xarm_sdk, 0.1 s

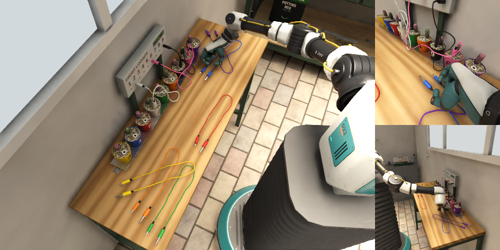R 369 -592 31, 2 46 -89, 100 -5 0, 10, tips 17 29 106, 17 65 108, 7 43 74, -10 40 66, -21 39 60. Base. Camera 421 337 1064, 4 -50 -86, -100 -6 -1
arm.set_servo_cartesian([369.2, -592.1, 30.8, -179.7, -27.4, 87.2])
arm.set_gripper_position(90)
arm.move_thumb(17.1, 28.9, 106.2)
arm.move_index(17.5, 65.3, 107.6)
arm.move_middle(6.7, 43.0, 73.8)
arm.move_ring(-9.8, 40.3, 66.0)
arm.move_little(-21.4, 39.2, 59.5)
base.move(0.0, 0.0, 0.0)

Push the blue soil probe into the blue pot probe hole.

arm.set_servo_cartesian([370.1, -590.0, 29.5, -179.8, -27.0, 85.2])
arm.move_thumb(16.5, 29.0, 105.9)
arm.move_index(17.8, 65.6, 107.7)
arm.move_middle(6.7, 43.1, 74.0)
arm.move_ring(-9.8, 40.3, 66.1)
arm.move_little(-21.3, 39.1, 60.0)
base.move(0.1, -0.1, 0.0)
